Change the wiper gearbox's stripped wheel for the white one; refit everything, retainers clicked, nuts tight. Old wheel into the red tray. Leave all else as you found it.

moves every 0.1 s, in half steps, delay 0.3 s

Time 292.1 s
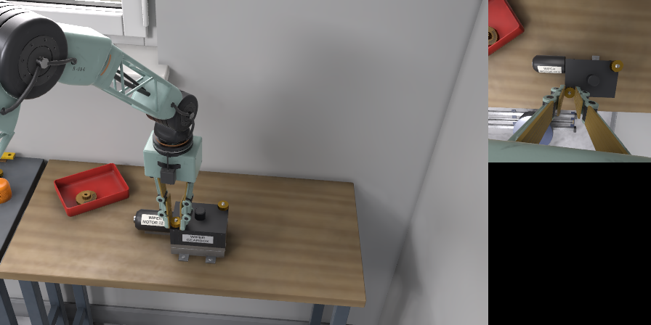C541 R471778518500600500597500476025e422616444

R500500500500580500500
R500500500500578500500
R500500500500580500500
R502500499502580499500
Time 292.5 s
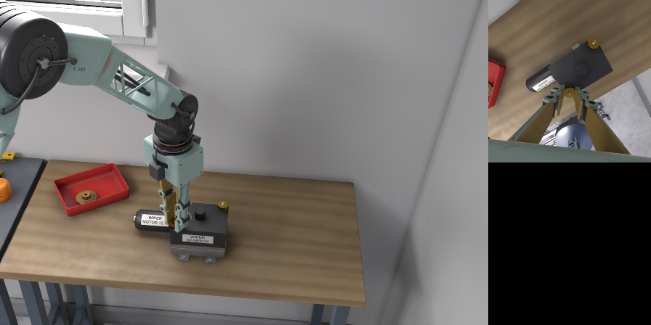C541 R471778519500600500566500425025e423616444

R502500499500580500500
R500500500500580500500
R500500500500580500500
R500500500500578500500
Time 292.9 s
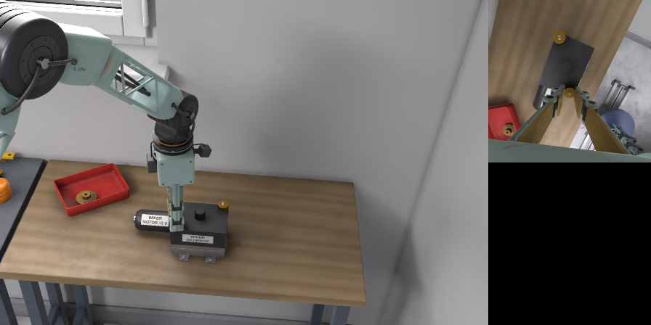C541 R471778519500600500512500401025e423616444

R502500499500578500500
R502500499500580500500
R502500499500580500500
R500500500500580500500
